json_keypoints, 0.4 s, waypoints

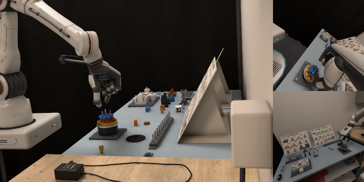R 467 33 134, 0 0 -100, 5 100 0, 35, tips 21 28 162, 22 105 163, 9 62 105, -14 57 93, -30 55 84. Base. Camera 948 -1182 424, -26 95 -19, 96 25 -9
{"arm": {"points": [467.2, 32.6, 253.9, 465.5, 6.0, 133.8, 468.0, 60.4, 134.1], "thumb": [21.3, 28.0, 161.7], "index": [21.7, 105.4, 163.3], "middle": [9.2, 62.2, 105.1], "ring": [-14.1, 57.0, 93.2], "little": [-30.5, 55.2, 84.4]}, "base": [0.0, 0.0, 0.000]}

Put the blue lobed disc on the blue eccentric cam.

{"arm": {"points": [467.1, 32.2, 272.9, 465.3, 5.7, 152.7, 467.8, 59.9, 153.0], "thumb": [21.2, 27.9, 161.7], "index": [21.3, 105.6, 163.3], "middle": [9.3, 62.2, 105.2], "ring": [-14.1, 57.0, 94.0], "little": [-30.4, 56.0, 84.3]}, "base": [-0.1, 0.1, 0.000]}
